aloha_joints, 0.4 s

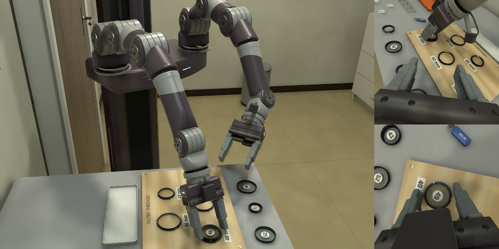R joints 10 75 2 60 -6 12 7, 691 -304 815, 50 -11 -86, -20 -98 1, 61. L joints -15 58 28 59 102 47 40, 593 -122 890, 31 -82 -48, -94 -35 0, 68. Torso joints 718. Camera 1189 -803 1491, -67 57 -48, 65 76 0
[-0.267, 1.015, 0.486, 1.030, 1.772, 0.814, 0.693, 0.73, 0.173, 1.307, 0.039, 1.047, -0.097, 0.216, 0.115, 0.65, 0.718]

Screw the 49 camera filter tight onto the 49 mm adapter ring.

[-0.267, 1.014, 0.487, 1.030, 1.772, 0.814, 0.693, 0.73, 0.271, 1.332, 0.099, 0.878, 0.661, 0.453, -1.116, 0.65, 0.718]
